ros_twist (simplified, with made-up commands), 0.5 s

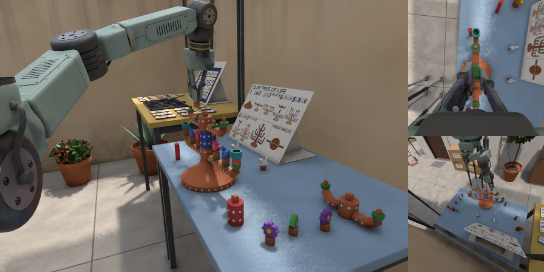R 655 509 291, -2 29 -96, 100 9 0, 11. Base. Camera 386 -325 408, 31 91 -29, 94 -34 -5

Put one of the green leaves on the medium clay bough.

twist: {linear: {x: 0.001, y: 0.001, z: -0.049}, angular: {x: 0.00, y: 0.00, z: -0.02}}
gripper: {position: 0.000}
cmd_vel: {linear: {x: 0.000, y: 0.000}, angular: {z: 0.000}}
